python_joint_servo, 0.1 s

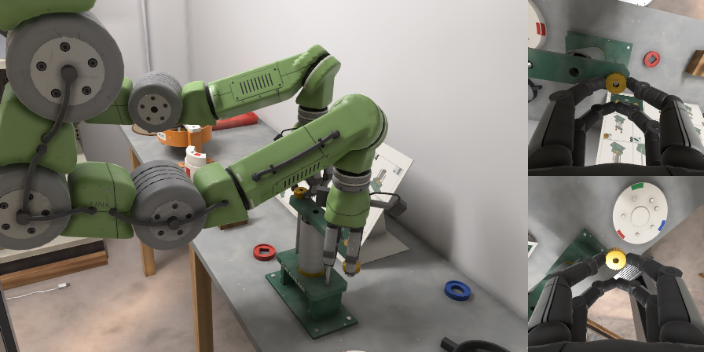R joints 3 -24 85 50 124 143 -106, 476 -222 232, 0 0 -100, -69 -72 0, 23, tips 19 -19 146, 18 20 146, -18 6 141, -18 -6 142. L joints -22 10 65 33 128 138 68, 544 3 248, -1 -1 -100, -13 99 -1, 23, tips 19 19 146, 18 -20 146, -18 -6 141, -18 6 141. Torso joints 809. Base. Camera 23 -776 756, 42 78 -46, 89 -46 2
right.servo_j([0.060, -0.422, 1.484, 0.865, 2.162, 2.492, -1.842])
right.gripper.move(0.023)
right.move_thumb(0.019, -0.019, 0.146)
right.move_index(0.018, 0.020, 0.146)
right.move_middle(-0.018, 0.006, 0.141)
right.move_ring(-0.018, -0.006, 0.142)
left.servo_j([-0.393, 0.174, 1.135, 0.574, 2.232, 2.415, 1.178])
left.gripper.move(0.023)
left.move_thumb(0.019, 0.019, 0.146)
left.move_index(0.018, -0.020, 0.146)
left.move_middle(-0.018, -0.006, 0.141)
left.move_ring(-0.018, 0.006, 0.141)
torso.move(0.809)
base.move(0.000, 0.000, 0.000)

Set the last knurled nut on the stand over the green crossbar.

right.servo_j([0.059, -0.421, 1.485, 0.864, 2.161, 2.493, -1.842])
right.gripper.move(0.008)
right.move_thumb(0.019, -0.003, 0.139)
right.move_index(0.018, -0.005, 0.136)
right.move_middle(-0.018, -0.004, 0.137)
right.move_ring(-0.018, 0.003, 0.138)
left.servo_j([-0.409, 0.170, 1.181, 0.504, 2.273, 2.354, 0.760])
left.gripper.move(0.008)
left.move_thumb(0.019, 0.002, 0.139)
left.move_index(0.018, 0.005, 0.136)
left.move_middle(-0.018, 0.003, 0.137)
left.move_ring(-0.018, -0.003, 0.136)
